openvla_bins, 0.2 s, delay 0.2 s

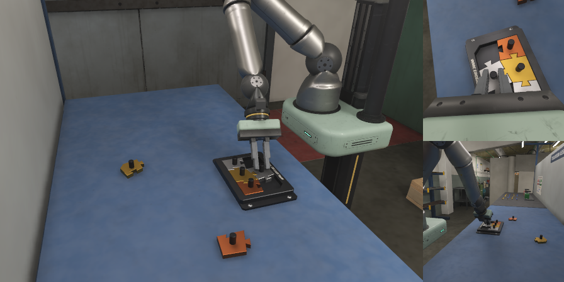R 133 65 898, 6 98 -21, -100 4 -8, 18. Base. Camera 517, 0 -88 -47

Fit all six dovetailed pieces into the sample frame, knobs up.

128 126 129 128 128 128 77 128 128 128
